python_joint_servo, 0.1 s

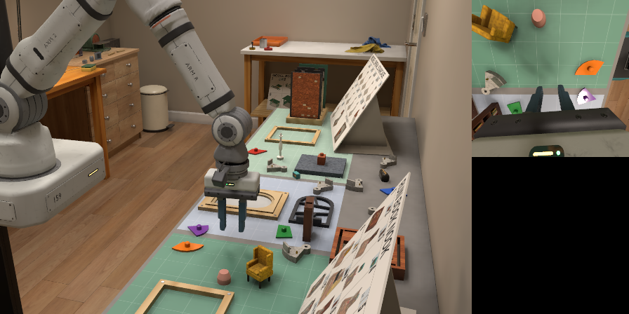R joints 0 40 107 0 33 85, 578 -4 54, 0 0 -100, -100 -8 0, 30. Torso joints 499. Base. Camera 848 -931 580, -25 90 -36, 96 27 0
arm.servo_j([0.008, 0.707, 1.869, -0.001, 0.569, 1.482])
arm.gripper.move(0.030)
torso.move(0.499)
base.move(0.000, 0.000, 0.000)

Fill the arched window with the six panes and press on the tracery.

arm.servo_j([0.013, 0.685, 1.894, -0.001, 0.566, 1.408])
